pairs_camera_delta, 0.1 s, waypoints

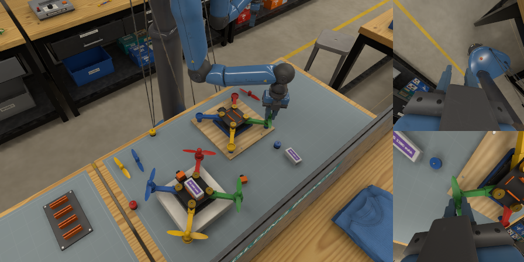R 311 -65 1111, 0 62 78, -99 -10 8, 17. L 327 -639 1541, 0 62 78, -20 77 -61, 33. Base. Camera 1720, 0 -62 -78

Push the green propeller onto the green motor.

R: position x=+0 y=+2 z=+4 rotation rx=+0.0 ry=-0.3 rz=-0.6 grip=-16 | L: position x=+0 y=+0 z=+0 rotation rx=+0.0 ry=+0.0 rz=-0.2 | base forward=+0 left=+0 turn_left=+0.0
